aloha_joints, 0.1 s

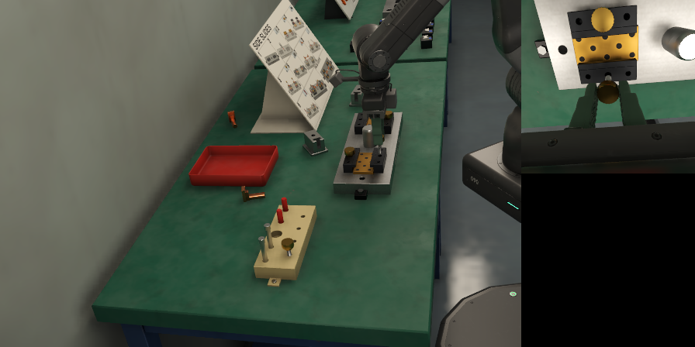R joints 22 23 112 0 46 -164, 351 -187 106, -1 0 -100, -61 -79 0, 24. Torso joints 472. Base. Camera 1015 976 830, -26 -82 -51, -91 38 -15
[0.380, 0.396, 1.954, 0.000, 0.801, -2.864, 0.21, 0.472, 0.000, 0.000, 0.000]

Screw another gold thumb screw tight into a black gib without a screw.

[0.380, 0.399, 1.957, -0.001, 0.788, -2.862, 0.00, 0.472, 0.000, 0.000, 0.000]
